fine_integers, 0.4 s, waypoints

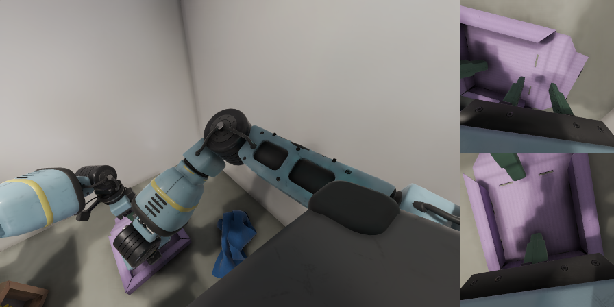R 440 65 17, 32 6 -94, 17 -98 0, 0. L 573 92 44, -11 -10 -99, 98 16 -13, 50. Base. Camera 152 -47 582, 64 -41 -65, -55 -84 0
43993,6462,1659,-30549,-2662,-5154,0,57327,9163,4424,-20079,-23796,2395,5018,0,0,0

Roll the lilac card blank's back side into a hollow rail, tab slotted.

38378,5433,461,-30672,-2739,-4706,0,57530,9306,4571,-20016,-23757,720,5018,-6,-1,-1
